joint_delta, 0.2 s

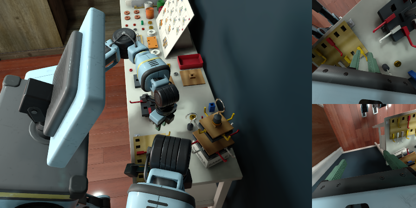R joints 154 44 -95 112 -56 100 -110, 388 -189 1182, 0 0 -100, 0 100 0, 110. L joints 121 46 -101 117 95 -91 21, 415 219 939, -11 13 -99, 77 64 0, 23. Torso joints 426. Base. Camera 342 -451 1837, 6 66 -75, 99 -13 -3

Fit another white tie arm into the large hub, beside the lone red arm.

R501500501499501501500500 L504470499496511530619500 B500500500
